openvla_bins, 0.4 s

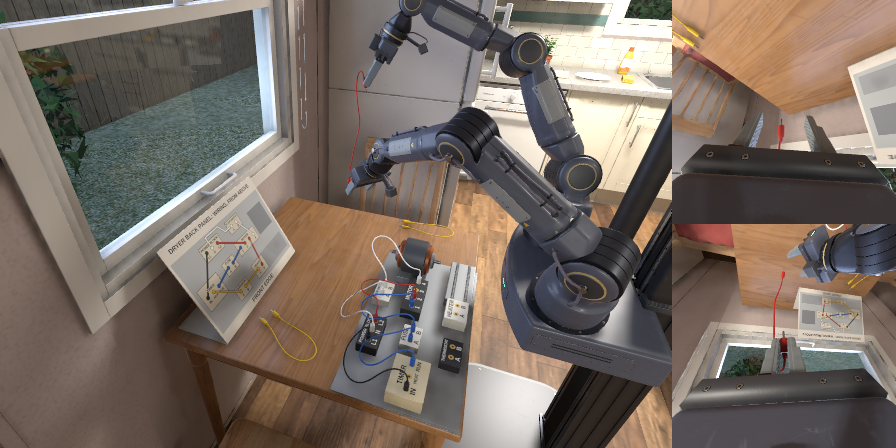R 90 -404 1099, -46 71 53, -10 55 -83, 10. L 71 -112 1229, -31 36 88, -87 26 -41, 60. Base. Camera 837, 2 -83 -56

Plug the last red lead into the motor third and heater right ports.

128 128 128 128 128 128 0 128 128 128 128 128 128 138 128 128 128
